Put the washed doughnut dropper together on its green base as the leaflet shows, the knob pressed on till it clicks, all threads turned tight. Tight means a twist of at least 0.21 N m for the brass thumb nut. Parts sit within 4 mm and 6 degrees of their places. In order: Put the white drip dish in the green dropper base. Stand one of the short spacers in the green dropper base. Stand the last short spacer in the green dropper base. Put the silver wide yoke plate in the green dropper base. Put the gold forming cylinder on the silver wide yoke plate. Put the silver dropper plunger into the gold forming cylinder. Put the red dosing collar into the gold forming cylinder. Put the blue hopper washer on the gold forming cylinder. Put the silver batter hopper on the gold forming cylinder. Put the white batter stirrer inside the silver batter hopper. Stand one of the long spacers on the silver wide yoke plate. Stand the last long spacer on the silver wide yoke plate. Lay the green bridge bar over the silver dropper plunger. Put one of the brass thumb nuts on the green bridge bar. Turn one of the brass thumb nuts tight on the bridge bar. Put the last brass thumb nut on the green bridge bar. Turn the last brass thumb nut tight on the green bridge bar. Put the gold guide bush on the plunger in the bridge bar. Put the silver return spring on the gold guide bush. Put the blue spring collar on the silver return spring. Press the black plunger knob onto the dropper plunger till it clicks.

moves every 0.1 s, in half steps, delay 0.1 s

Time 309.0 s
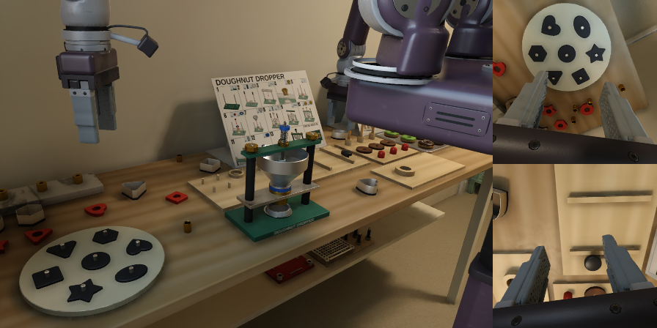C522 R577582535500600499430501571062e589460514 L441548397499600500494500400060e493445393

R552548574502516499500
R544542560503510498500
R530536541503506498500
R515532521502504499503
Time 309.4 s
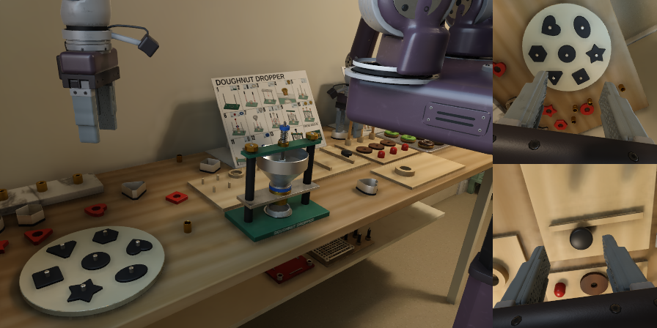C522 R588593552500600499439501579062e597473524 L441547397499600500494500400060e493445393

R507520507
hold
hold
hold
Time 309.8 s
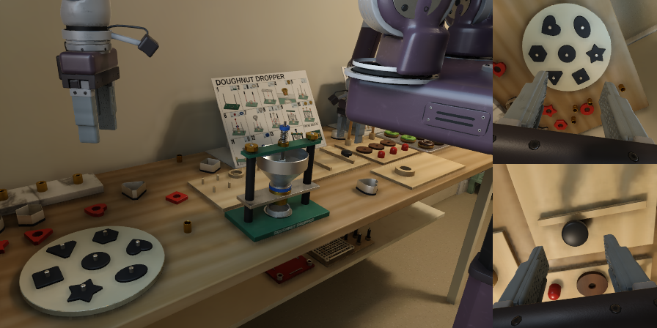C522 R590597554500600499440501580065e598478526 L441548397499600500494500400060e493445393

hold
hold
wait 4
R499520498501500502492
R499542498501500502490
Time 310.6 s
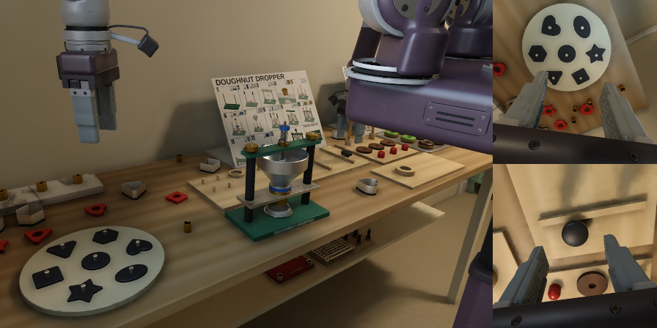C522 R590597554501600500440501580065e598478526 L441548397499600500494500400060e493445393

R500548500
R502544499
R502534499
R502522499
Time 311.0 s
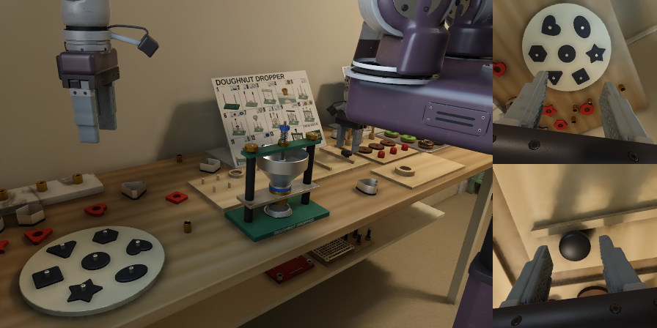C522 R589607554500600500440500580055e598487527 L441548397499600500494500400060e493445393

R502510499
hold
hold
R502500499500500500472
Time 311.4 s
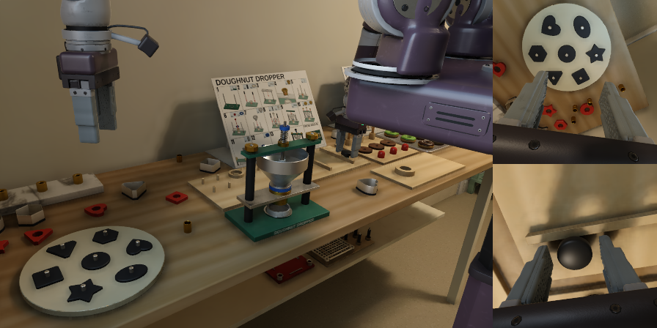C522 R589611555500600500440500580055e598490528 L441548397499600500494500400060e493445393

hold
hold
hold
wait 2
R503478498
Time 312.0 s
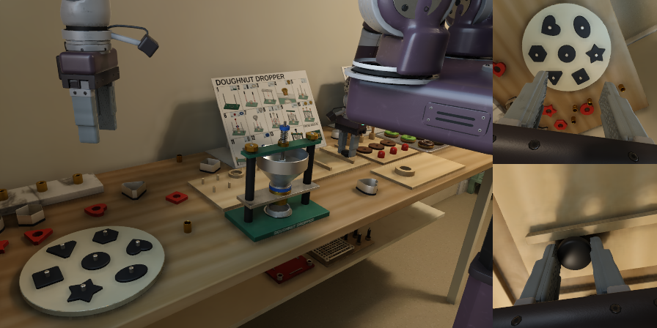C522 R589611555500600500440500580036e598491528 L441548397499600500494500400060e493445393

R500458493
R488450477500494500500
R473448456500488500500
R460438438499482498500
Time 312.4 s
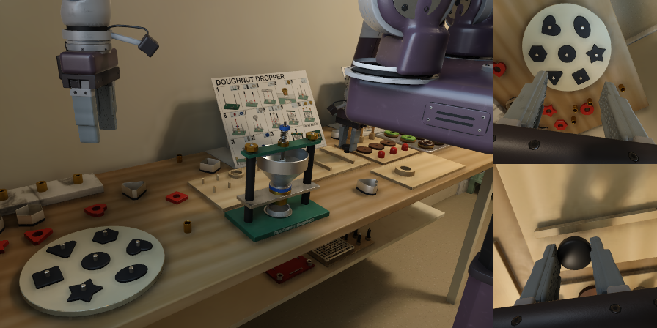C522 R588604552500600500439499579036e597483526 L441547397499600500494500400060e493445393

R451432427499478498500
R446430420498474501500
R447432417498472501500
R446436416497470499500
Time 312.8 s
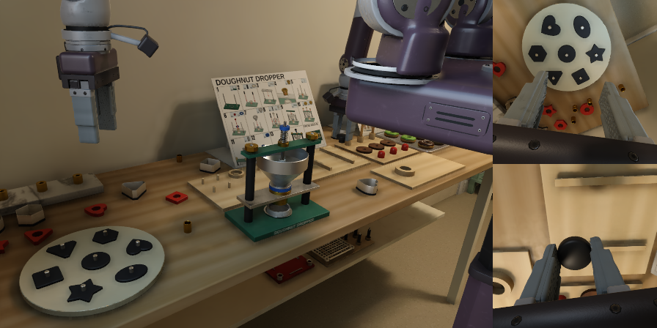C522 R578590537500600501427499568036e588467517 L441548397499600500494500400060e493445393

R443440415497468499500
R442444413496464500500
R441448412497462502500
R440452410498462501500
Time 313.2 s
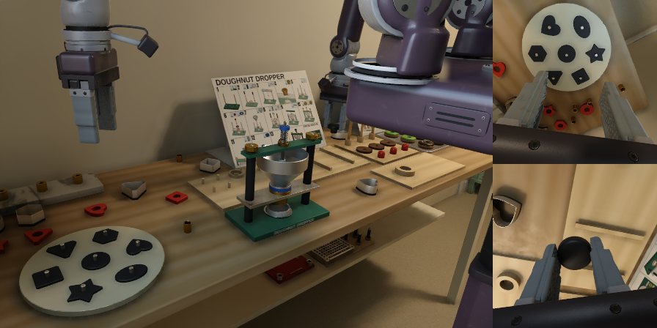C522 R566577518501600501412500548036e580454502 L441548397499600500494500400060e493445393

R439454408498460501500
R438456407497458499500
R438456407497458499500
R439458408496460500500
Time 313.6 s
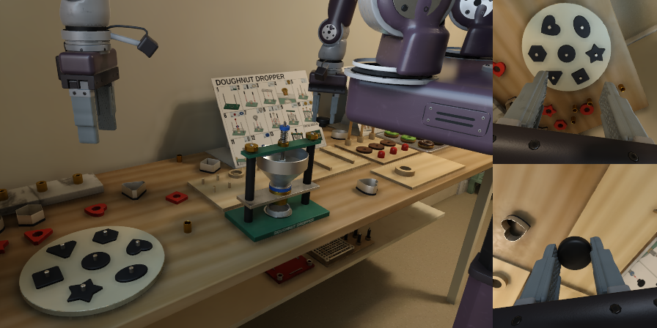C522 R553567498501600502402500520036e573445485 L441548397499600500494500400060e493445393

R437458409497460502500
R437458409498462501500
R439456408497464499500
R440458410496466500500
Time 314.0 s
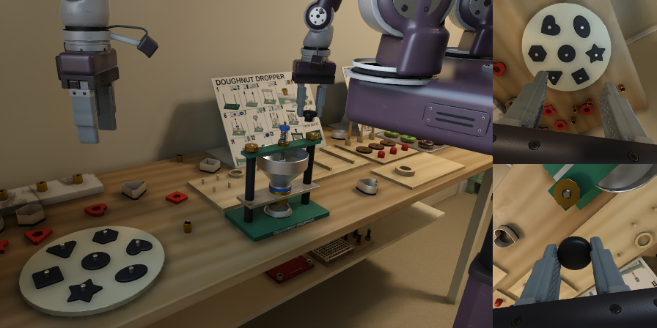C522 R539557478500600502400501490036e571439469 L441548397499600500494500400060e493445393

R444460417497470502500
R454466429498476501500
R462474441498480501500
R473492460498486501500
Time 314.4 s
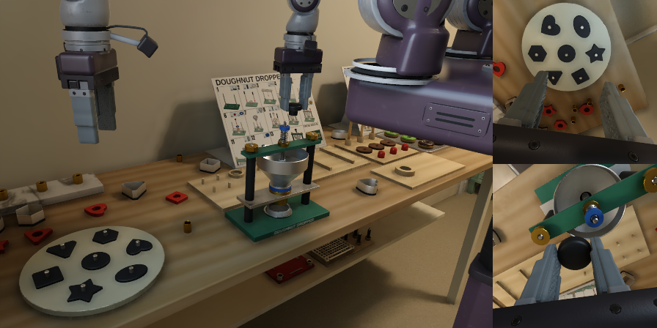C522 R528549460500600502405501468036e569437459 L441548397499600500494500400060e493445393

R485508476498492501500
R495510489
hold
hold
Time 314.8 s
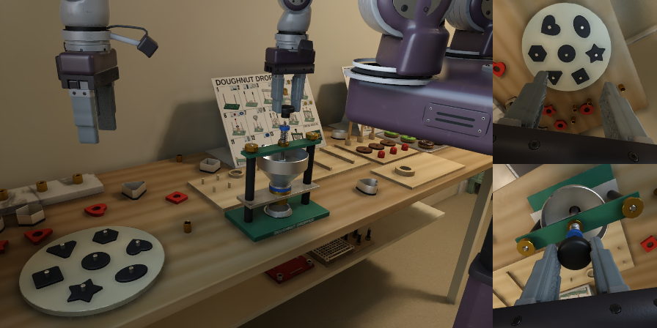C522 R523549454500600501408500462036e567439456 L441548397499600500494500400060e493445393

hold
R503498501
hold
R502498503
hold
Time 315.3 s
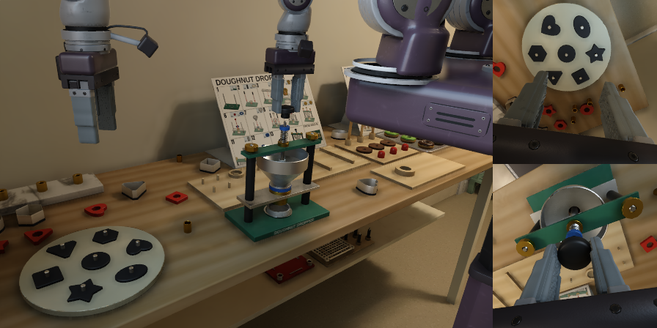C522 R523549454500600501408500462036e567439456 L441548397499600500494500400060e493445393

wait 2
R503500498
R503504498
R504508500
R504510500
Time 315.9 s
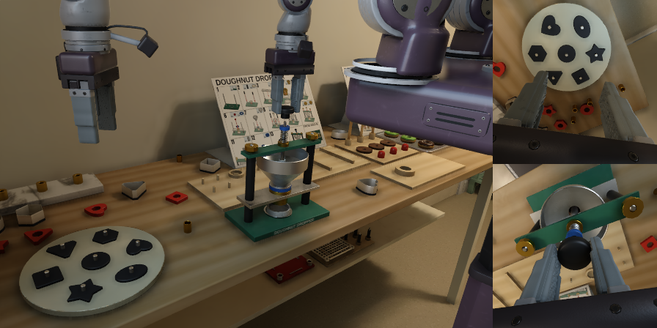C522 R523550454500600501408500462036e567439456 L441548397499600500494500400060e493445393

R503510501
R503510501
R504508500
R504508500
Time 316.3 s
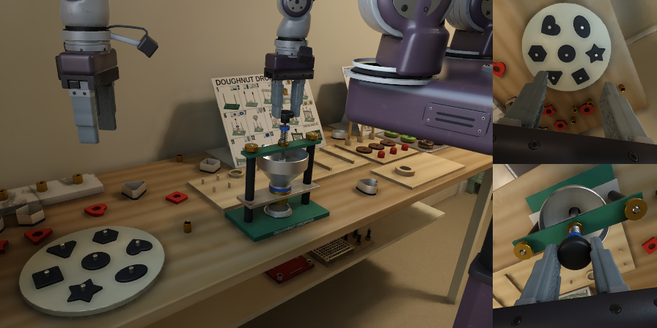C522 R523552455500600501408500462036e565441456 L441548397499600500494500400060e493445393

R503508501
hold
R504498500
hold
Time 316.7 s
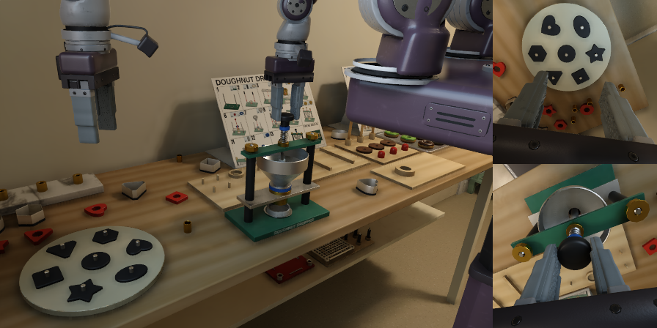C522 R523554454500600501408500462036e565441456 L441548397499600500494500400060e493445393

hold
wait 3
R503502501
R501506502
R503508501
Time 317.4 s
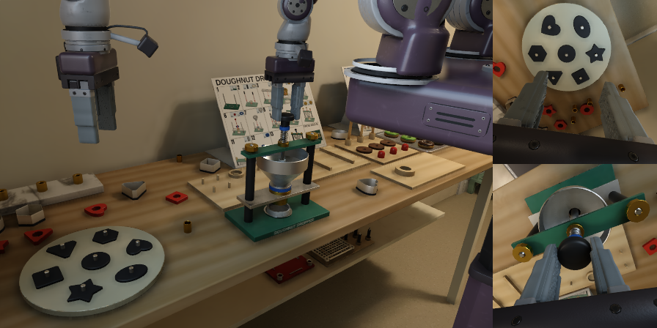C522 R523554454500600501408500462036e565441456 L441548397499600500494500400060e493445393

R503512501
R503514501
hold
R503514501
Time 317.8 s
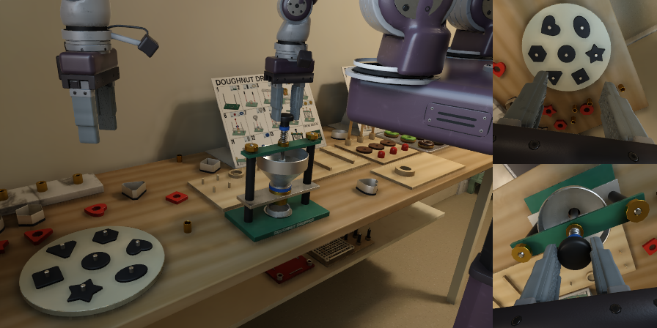C522 R523554454500600501408500462036e564442456 L441548397499600500494500400060e493445393

R504516502
R505518501
hold
hold
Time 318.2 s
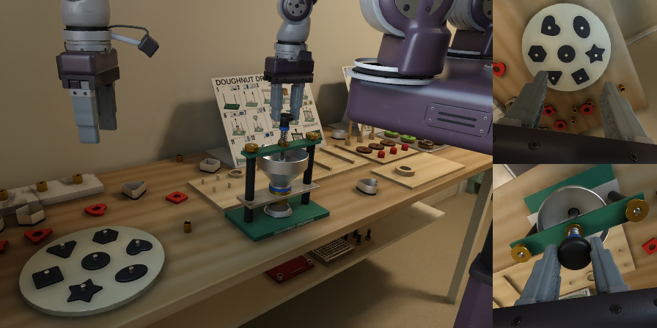C522 R523554454499600501408500462036e564442456 L441548396499600500494500400060e493445393

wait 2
R505510501
R505502501
R503498501
R503492501
hold
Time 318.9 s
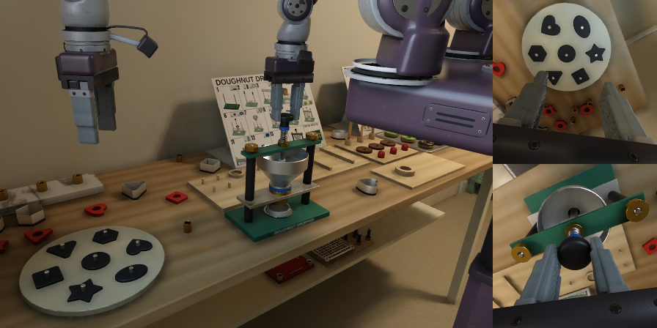C522 R523554454500600501408500462036e565442456 L440548397499600500494500400060e493445393

R504494500500500500500
hold
hold
hold
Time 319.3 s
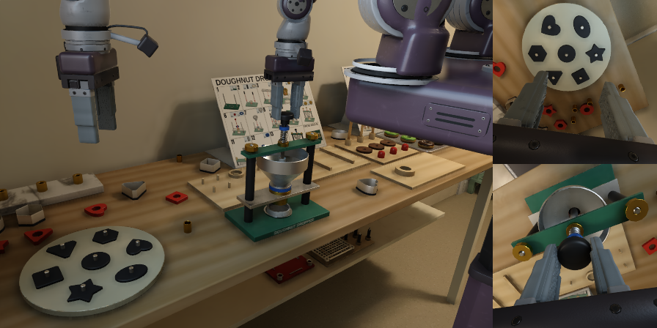C522 R523553454500600501408500462036e565441456 L441548397499600500494500400060e494445393

R504502500
R504504500
R504504500
hold
hold
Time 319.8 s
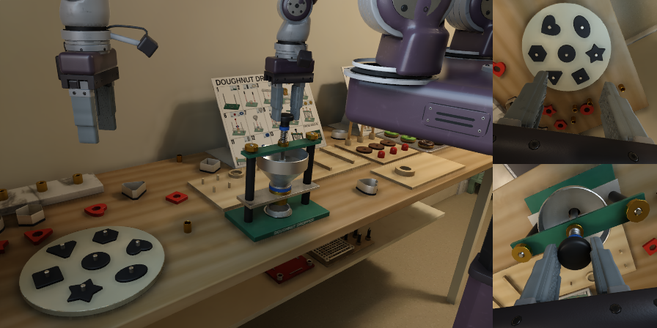C522 R523554454500600501408500462036e565441456 L441548397499600500494500400060e493445393

R503500501500500500514
hold
hold
hold
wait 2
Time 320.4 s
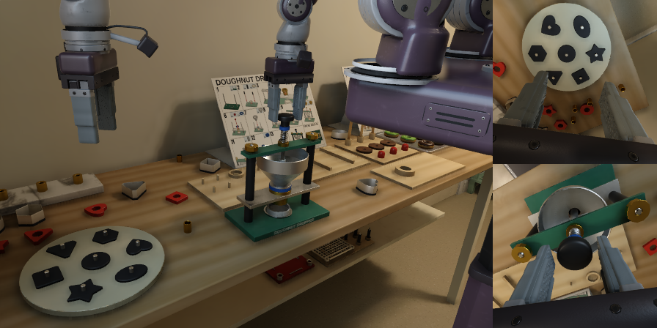C522 R523554454500600501408500462050e564442456 L441548397499600500494500400060e493445393

R504476502
R506458510
R512464530500502500500
R517478551500504500504
